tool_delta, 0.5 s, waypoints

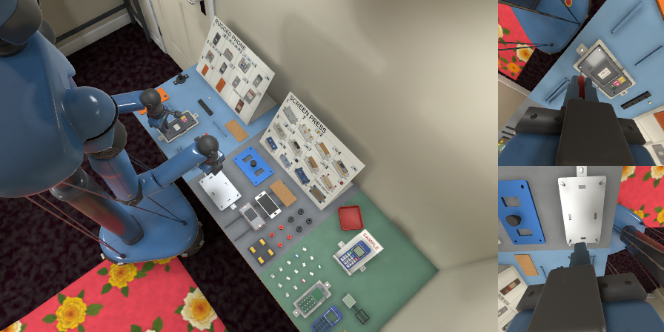R -140 1269 531, 0 100 -1, -68 -1 -73, 0. L -370 1304 749, 0 100 -1, 32 1 95, 13. Base. Camera 1407, 0 92 40, 100 0 0

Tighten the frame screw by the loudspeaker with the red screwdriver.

R500500500500500500501 L500500504500500500487 B500500500
